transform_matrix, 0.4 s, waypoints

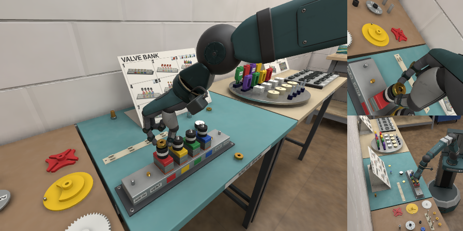R 567 -373 119, -1 -1 -100, 80 -60 0, 8, tips 10 30 124, 21 62 125, 7 45 70. Base. Camera 600 -55 360, -17 -86 -47, -98 21 -2
matrix: 0.602 0.799 -0.006 0.567 0.799 -0.602 -0.006 -0.373 -0.008 -0.001 -1.000 0.119; gripper: 0.008; thumb: 0.010 0.030 0.124; index: 0.021 0.062 0.125; middle: 0.007 0.045 0.070
base: 0.000 0.000 0.000

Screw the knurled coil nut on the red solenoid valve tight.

matrix: 0.605 0.797 -0.007 0.567 0.797 -0.605 -0.007 -0.373 -0.010 -0.002 -1.000 0.119; gripper: 0.007; thumb: 0.017 0.027 0.124; index: 0.015 0.065 0.125; middle: 0.007 0.045 0.069
